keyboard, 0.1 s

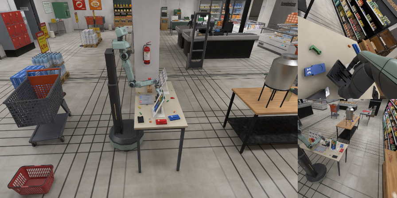R 136 1212 1945, -23 95 -19, 61 -1 -79, 43, tips 20 13 149, 19 96 150, 8 54 76, -14 51 67. Base. Camera 2133, 0 52 85, 100 0 0

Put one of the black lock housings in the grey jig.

> a19 w6 e4 x15
